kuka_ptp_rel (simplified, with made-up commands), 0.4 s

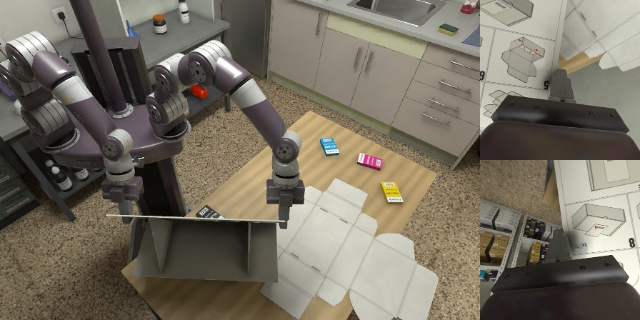R joints -48 10 31 96 -36 35 87, 390 69 235, 39 -8 -92, 18 98 -1, 0. L joints 45 28 18 81 29 41 -75, 469 498 246, 40 -5 -92, 16 99 2, 0. Torso joints 794. Base. Camera 894 336 993, -67 7 -74, 12 99 -1

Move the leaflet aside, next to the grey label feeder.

R: PTP_REL {A1 -0.07, A2 0.02, A3 -0.01, A4 -0.04, A5 -0.01, A6 0.06, A7 0.05}
L: PTP_REL {A1 0.06, A2 0.03, A3 0.00, A4 -0.03, A5 0.03, A6 0.04, A7 -0.07}
SET_base({forward 2.6, left -1.9, turn_left -2.75})
